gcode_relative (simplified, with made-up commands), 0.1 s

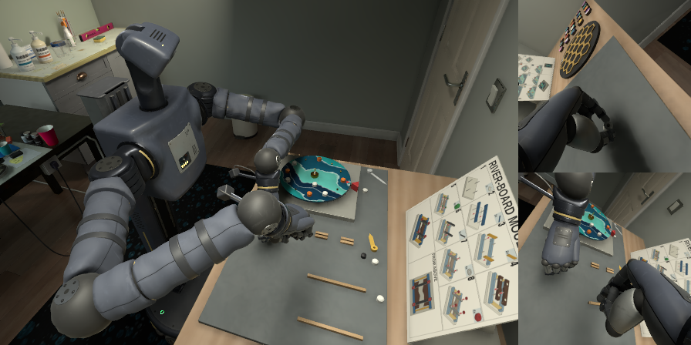R 506 -212 186, 0 0 -100, 34 94 0, 0, tips 21 44 80, 17 48 124, 6 44 75, -10 40 66, -23 39 60. L 423 -110 46, 16 1 -99, -9 100 0, 4, tips 16 -34 124, 16 -60 125, 7 -44 63, -10 -42 57, -22 -42 52. Base. Camera 609 -623 742, -28 72 -64, 95 32 -5

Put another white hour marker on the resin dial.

T2 G91 G1 X-0.9 Y0.1 Z-1.1 A0.5 B-3.5 C0.0 S0.0
